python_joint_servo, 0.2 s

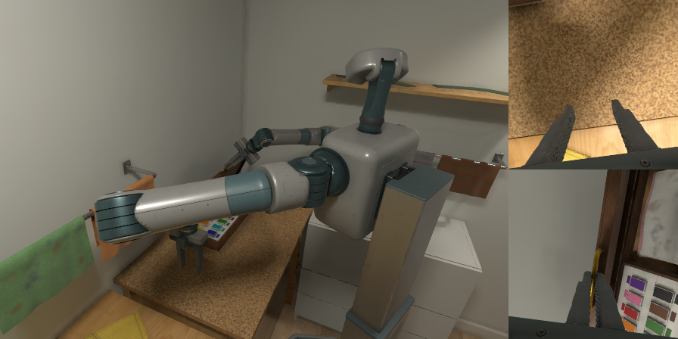R joints 71 28 -79 104 38 -67 -35, 738 -18 275, 64 29 -71, -64 -29 -71, 8. L joints 90 72 -124 126 68 -63 -6, 411 402 118, 0 0 -100, -91 -42 0, 60. Torso joints 881. Base. Camera -311 785 910, 66 -61 -44, -67 -74 4
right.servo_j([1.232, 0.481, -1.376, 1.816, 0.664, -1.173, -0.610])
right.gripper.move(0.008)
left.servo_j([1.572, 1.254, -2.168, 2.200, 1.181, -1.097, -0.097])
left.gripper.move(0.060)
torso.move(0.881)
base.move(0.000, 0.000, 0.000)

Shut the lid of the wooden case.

right.servo_j([1.154, 0.553, -1.384, 1.945, 0.532, -1.158, -0.544])
right.gripper.move(0.006)
left.servo_j([1.571, 1.253, -2.168, 2.200, 1.180, -1.097, -0.096])
